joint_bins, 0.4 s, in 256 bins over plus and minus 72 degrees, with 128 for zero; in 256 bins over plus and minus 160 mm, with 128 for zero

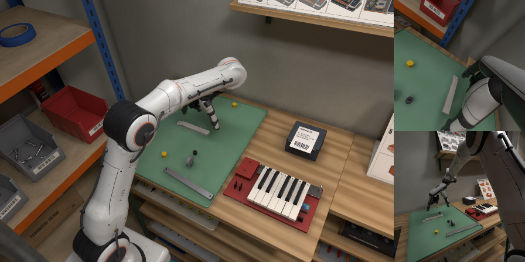R joints 12 28 80 11 92 -131, 653 15 979, 0 2 -100, 16 99 2, 99, tips 21 -15 175, 21 148 176, 9 62 105, -14 57 94, -30 56 85. Torso joints 443. Base. Camera -86 -450 1801, 58 38 -71, 47 -88 -9

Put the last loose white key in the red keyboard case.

121 137 127 132 120 125 185 128 128 128 128 128 128 128 128 128 128 128 128 128 128 128 128 128 128 128
